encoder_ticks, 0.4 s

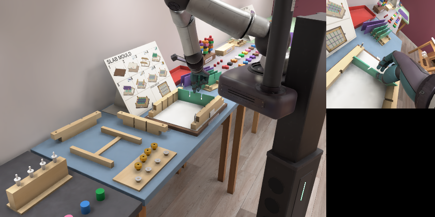R joints -48 66 -46 117 54 5 38, 474 -46 948, 4 1 -100, 43 -90 1, 9, tips 14 34 124, 21 58 125, 4 58 124, -10 40 66, -22 39 59. Torso joints 860. Base. Camera -552 928 1524, 72 -54 -44, -60 -80 1
1496,2803,1521,3382,2664,2107,2478,9,14,34,124,21,58,125,4,58,124,-10,40,66,-22,39,59,860,0,0,2048

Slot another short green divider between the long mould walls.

1444,2762,1439,3405,2634,2173,2478,10,15,34,124,23,59,125,6,60,125,-10,40,66,-21,39,59,860,0,0,2048
